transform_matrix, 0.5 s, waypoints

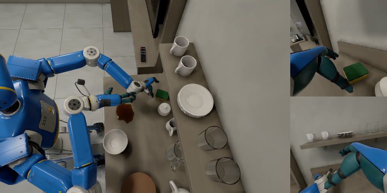R 538 -23 410, 53 61 -58, 83 -51 22, 96, tips 15 -12 123, 21 106 124, 4 106 125. L 780 126 97, 52 -17 -84, -48 -87 -13, 96, tips 15 12 123, 21 -106 124, 4 -106 125. Base. Camera 511 -365 1067, 17 41 -90, 97 -21 9
right matrix: 0.167 0.831 0.531 0.538 0.601 -0.513 0.613 -0.023 0.782 0.217 -0.585 0.410; gripper: 0.096; thumb: 0.015 -0.012 0.123; index: 0.021 0.106 0.124; middle: 0.004 0.106 0.125
left matrix: 0.705 -0.483 0.519 0.780 -0.470 -0.866 -0.168 0.126 0.531 -0.126 -0.838 0.097; gripper: 0.096; thumb: 0.015 0.012 0.123; index: 0.021 -0.106 0.124; middle: 0.004 -0.106 0.125
base: 0.000 0.000 0.000

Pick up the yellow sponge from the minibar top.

right matrix: 0.167 0.831 0.531 0.538 0.601 -0.512 0.613 -0.023 0.781 0.217 -0.585 0.410
left matrix: 0.735 -0.434 0.521 0.776 -0.442 -0.889 -0.117 0.127 0.514 -0.144 -0.845 0.100
base: 0.000 0.001 0.000
